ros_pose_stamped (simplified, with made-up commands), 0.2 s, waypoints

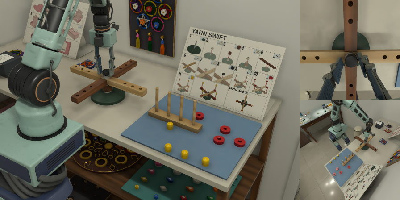R 509 119 913, 1 0 -100, 20 -98 0, 42. Base. Camera -554 -721 1610, 73 43 -54, 50 -86 0
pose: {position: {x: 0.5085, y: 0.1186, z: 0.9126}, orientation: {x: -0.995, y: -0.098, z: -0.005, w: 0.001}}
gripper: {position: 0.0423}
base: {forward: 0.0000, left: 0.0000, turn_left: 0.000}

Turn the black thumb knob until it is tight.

pose: {position: {x: 0.5085, y: 0.1186, z: 0.9126}, orientation: {x: -1.000, y: 0.002, z: -0.005, w: 0.001}}
gripper: {position: 0.0283}
base: {forward: -0.0002, left: 0.0001, turn_left: 0.000}
